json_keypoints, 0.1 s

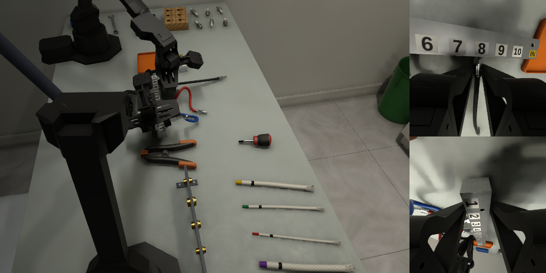R 212 -41 21, 22 38 -90, -98 13 -18, 30. L 268 124 27, -5 29 -96, 6 96 28, 10. Camera 151 -651 672, 20 62 -76, 95 -32 0
{"right": {"points": [186.2, -86.8, 129.3, 236.5, -44.2, 26.0, 187.9, -37.9, 17.0]}, "left": {"points": [273.5, 89.3, 141.7, 268.8, 138.0, 31.2, 267.0, 109.3, 22.7]}}

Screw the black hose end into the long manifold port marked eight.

{"right": {"points": [186.1, -86.8, 129.3, 234.4, -43.9, 25.7, 189.8, -38.1, 17.4]}, "left": {"points": [275.0, 109.9, 146.0, 269.3, 137.1, 28.5, 266.7, 111.3, 25.6]}}
